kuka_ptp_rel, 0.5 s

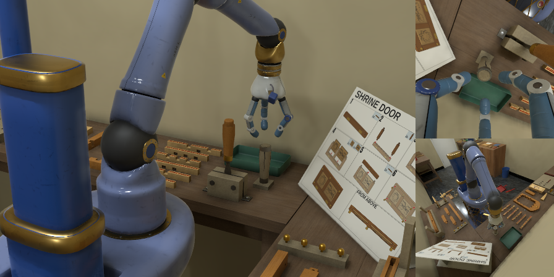R joints 4 25 -10 98 5 58 -107, 513 -98 163, 0 0 -100, -1 100 0, 49, tips 0 -32 146, 28 16 147, -28 17 146. Torso joints 466. Base. Camera -808 -655 723, 81 45 -38, 49 -87 1

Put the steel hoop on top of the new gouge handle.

PTP_REL {A1 0.55, A2 3.19, A3 0.69, A4 2.31, A5 0.67, A6 -5.52, A7 -0.14}
GRIP(48.9)
